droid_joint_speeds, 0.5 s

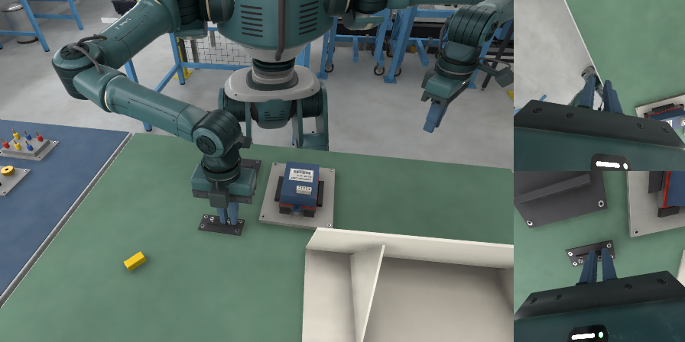R joints 81 34 -93 93 -98 83 -106, 482 -140 877, 1 0 -100, 25 97 0, 10. L joints 89 79 -87 129 -89 92 -90, 334 315 967, 0 0 -100, 64 -77 0, 16. Torso joints 393. Base. Camera 910 -93 1400, -73 2 -68, 6 100 -3

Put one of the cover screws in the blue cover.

[0.06, 0.00, 0.04, 0.04, 0.05, 0.07, 0.03, 1.00, 0.00, 0.00, 0.00, 0.00, 0.00, 0.00, 0.00, 0.85, 0.000, 0.000, 0.000, 0.000]
